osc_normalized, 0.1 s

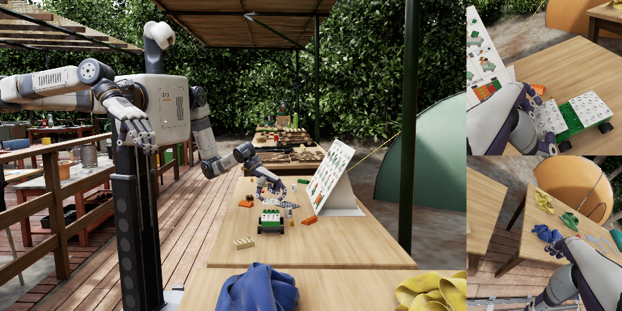R 359 -451 356, 0 0 -100, 100 0 0, 96, tips 15 -12 123, 21 106 124, 4 106 125, -13 107 122, -28 104 102. L 502 87 89, 13 -33 -93, -93 -37 0, 36, tips 15 -12 111, 15 -81 113, 6 -45 62, -10 -42 56, -22 -42 51. Base. Camera 1022 -1123 468, -48 86 -15, 87 48 -4

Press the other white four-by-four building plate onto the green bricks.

[0.000, 0.000, 0.000, 0.000, 0.000, 0.000, -1.00, 0.000, 0.000, 0.000, 0.000, 0.000, 0.000, 0.000, 0.000, 0.000, 0.000, 0.000, 0.000, 0.000, 0.000, 0.000, 0.007, -0.027, -0.015, 0.000, 0.000, 0.000, 0.57, 0.000, 0.000, 0.000, 0.000, 0.000, 0.000, 0.000, 0.000, 0.000, 0.000, 0.000, 0.000, 0.000, 0.000, 0.000, 0.000, 0.000, 0.000]
